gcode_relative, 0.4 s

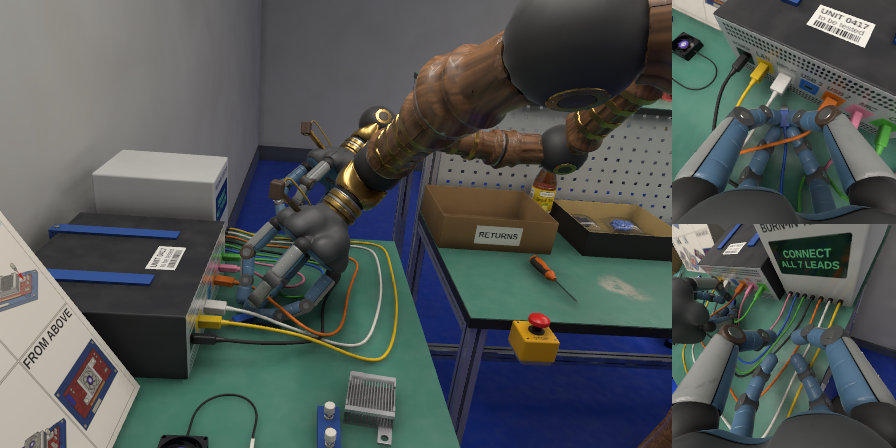R 672 -433 60, 63 54 -56, -18 -59 -78, 36, tips 0 -28 179, 28 0 179, 0 27 179, -27 0 179. L 743 -182 28, 65 30 -70, 74 -44 51, 18, tips 0 19 179, 19 0 179, 0 -19 179, -19 0 179. Camera 745 492 454, -15 -91 -39, -99 13 8

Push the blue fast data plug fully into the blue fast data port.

T1 G91 G1 X0.0 Y0.1 Z0.0
T2 G91 G1 X-0.3 Y-1.1 Z-7.0 A0.0 B0.0 C1.1 S9.7
T2 M100 (thumb) 0.0 -4.2 0.0
T2 M100 (index) -5.4 0.0 -0.2
T2 M100 (middle) 0.0 5.3 0.3
T2 M100 (ring) 4.5 -0.1 -0.3
